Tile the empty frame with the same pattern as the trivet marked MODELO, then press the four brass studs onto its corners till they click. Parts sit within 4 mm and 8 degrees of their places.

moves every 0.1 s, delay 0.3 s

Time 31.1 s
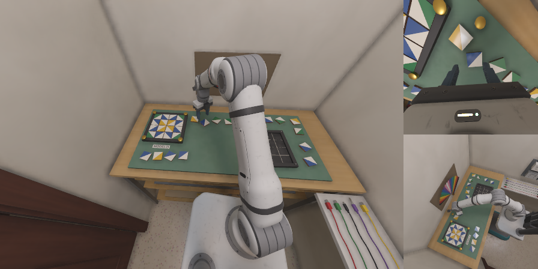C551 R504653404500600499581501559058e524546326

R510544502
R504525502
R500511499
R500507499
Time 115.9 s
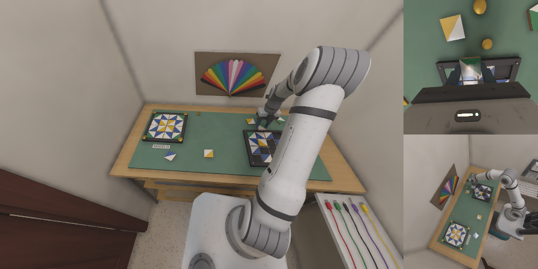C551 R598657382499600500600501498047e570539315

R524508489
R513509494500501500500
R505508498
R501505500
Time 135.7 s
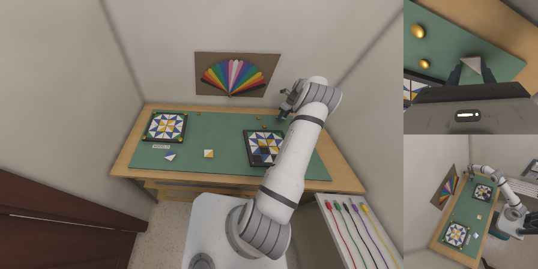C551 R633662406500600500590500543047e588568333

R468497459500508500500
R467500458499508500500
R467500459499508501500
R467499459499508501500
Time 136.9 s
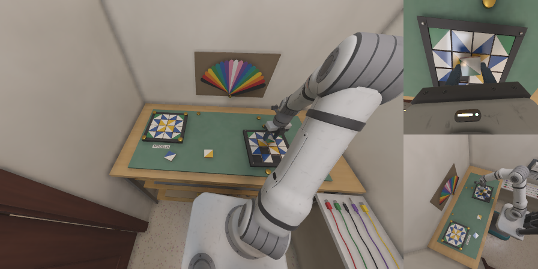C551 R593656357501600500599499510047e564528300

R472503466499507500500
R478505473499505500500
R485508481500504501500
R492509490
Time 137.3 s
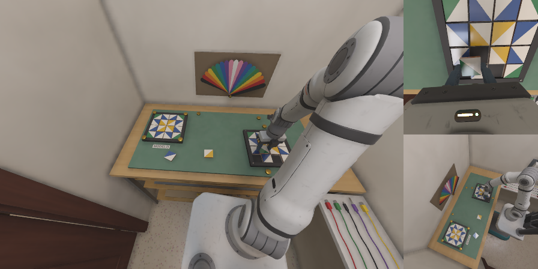C551 R581657341501600500600499499047e557523290

R497508496
R499504499
hold
hold
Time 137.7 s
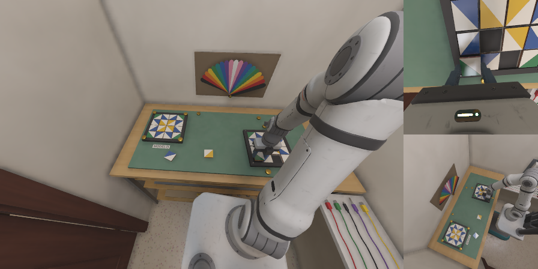C551 R576660336500600501600500496047e556522289

R500500500
hold
R501503500
R501505500
R501507501
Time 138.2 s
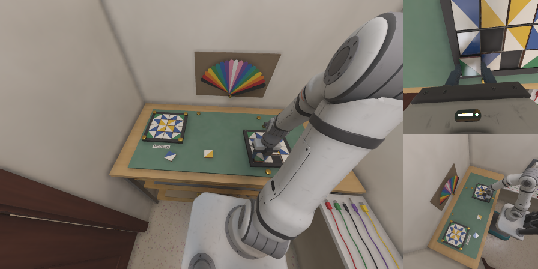C551 R576661336500600500600500496047e556522290

R500507500
R500505500
R500503500500500500511
hold
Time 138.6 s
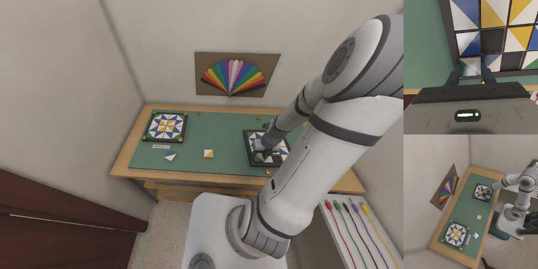C551 R577663336500600500600500496047e558523292

hold
hold
hold
hold
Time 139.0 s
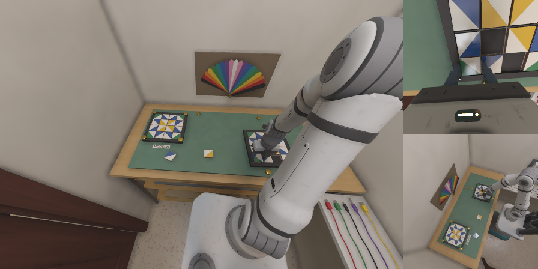C551 R577664336500600500600500496055e558524293

R498493500
R495485500
R483481502
R470482504
R457489506
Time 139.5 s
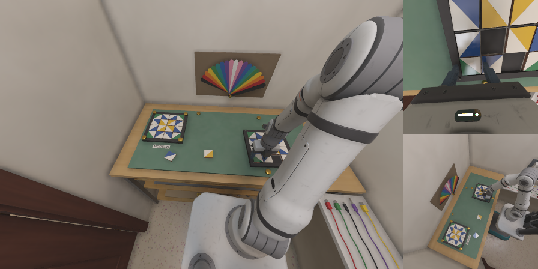C551 R576662336500600500600500496058e556523290

R449496506
R445500506
R444500507
R444500507
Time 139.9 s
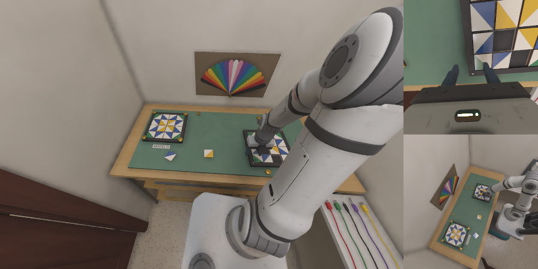C551 R565656338500600500600500496058e551520286

R444500507500501501500
R444501507
R445501507
R449503507
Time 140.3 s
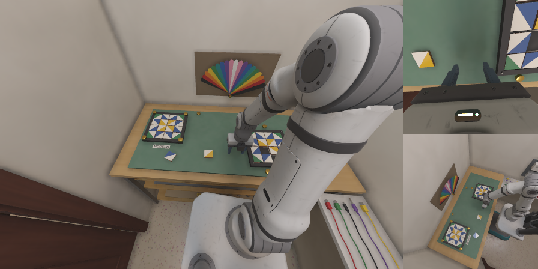C551 R543656341500600500600500496058e542520287

R456506506
R468508505
R479508504500500500500
R490505502
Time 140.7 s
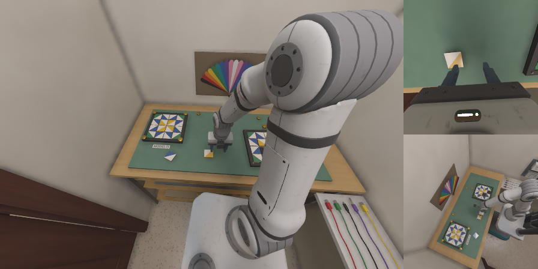C551 R518657344500600500600500495058e532523291

hold
hold
hold
hold
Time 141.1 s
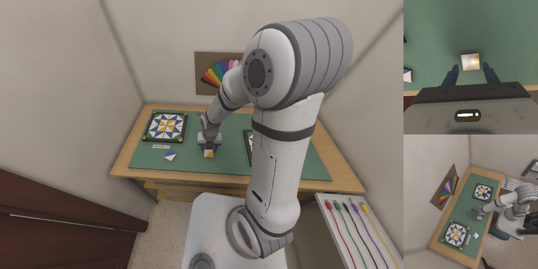C551 R511660345501600500600499495058e529524294

R500509500
R501518500
R501519500
R500513500500500500460
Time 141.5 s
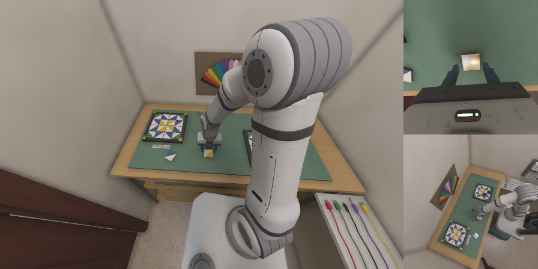C551 R511660345500600500600500495058e529525295

R500506499500500500460
R500503499500500500460
R500501500500500500460
R500501500500500500490
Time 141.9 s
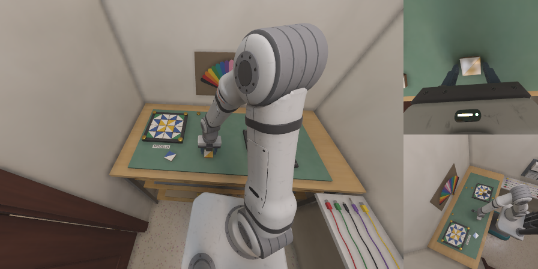C551 R511667345500600500600500495055e527527300

R500501500500500500490
R500501500500500501490
hold
hold
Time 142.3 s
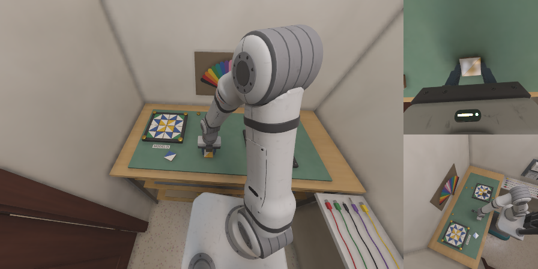C551 R511667345500600500600500495047e527527300

R500501500500500500500
hold
hold
hold
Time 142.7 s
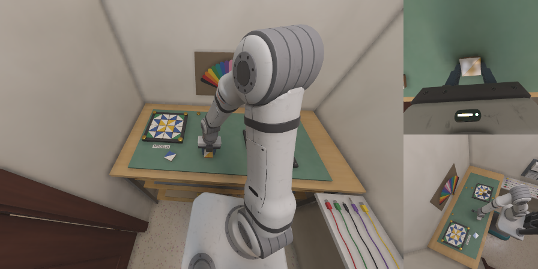C551 R511667345500600500600500495047e527527300

R500493500
R502484500
R510478500
R520478500
R534483502
